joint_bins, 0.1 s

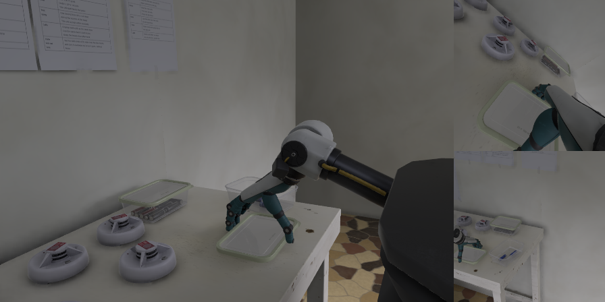R joints -2 5 117 4 -78 2, 416 -250 22, -2 0 -100, 100 0 -2, 96, tips 15 -18 119, 21 116 118, 4 117 117, -13 116 116, -28 111 98. Torso joints 374. Camera 132 342 344, 50 -84 -22, -86 -51 -4

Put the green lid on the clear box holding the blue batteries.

133 130 133 128 118 133 255 128 128 128 128 128 128 128 128 128 128 128 128 128 128 128 128
